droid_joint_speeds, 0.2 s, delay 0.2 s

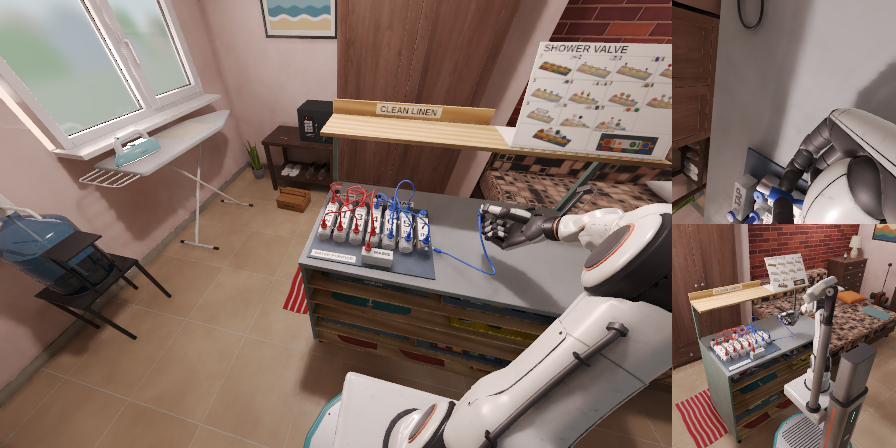R joints 36 26 94 39 74 19, 702 -160 1040, 49 86 -11, 32 -29 -90, 0, tips 24 52 154, 26 78 156, 9 64 89, -14 61 79, -32 59 72. Torso joints 470. Base. Head 14 43. Camera 22 174 1541, 71 17 -69, 23 -97 0

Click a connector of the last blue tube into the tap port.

[0.12, -0.12, 0.10, -0.02, 0.35, 0.87, 1.00, 0.000, 0.000, 0.000, 0.000, 0.000, 0.000, 0.000, 0.000, 0.000, 0.000, 0.000, 0.000, 0.000, 0.000, 0.000, 0.000, 0.000, 0.000, 0.00, 0.00, 0.00]
